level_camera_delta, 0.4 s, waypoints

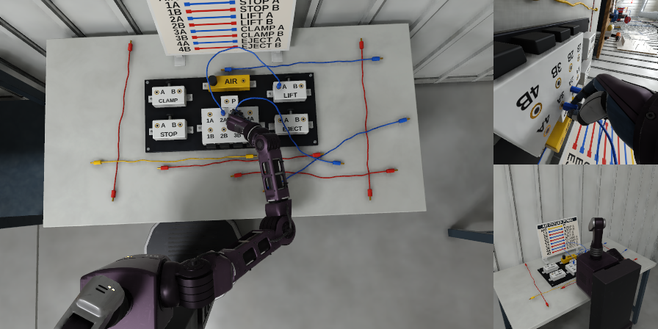R -44 1191 306, -2 62 78, -100 1 -4, 2, tips 11 29 104, 13 50 105, 6 38 52, -9 36 47, -18 35 42. Base. Camera 2113, -1 99 11, 100 1 0

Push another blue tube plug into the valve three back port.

R502515500499500500498t506523490i505477489m500500500r500499501l500500500 B500500500
